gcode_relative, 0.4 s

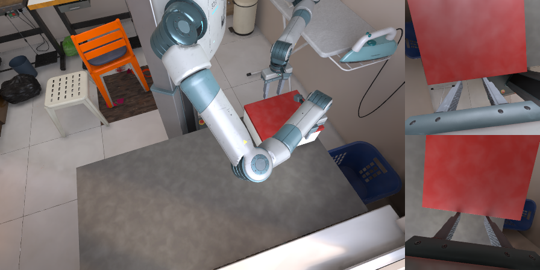R 530 -125 122, -1 4 -100, 79 61 1, 71. L 373 96 120, 4 -2 -100, -79 -61 -2, 61. Base. Camera 383 -759 1048, -24 48 -85, 94 34 -7

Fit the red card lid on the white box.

T1 G91 G1 X-0.6 Y0.4 Z-4.9 A0.2 B-0.1 C0.3 S70.6
T2 G91 G1 X-0.1 Y-1.0 Z-4.8 A0.2 B-0.2 C-0.1 S60.6
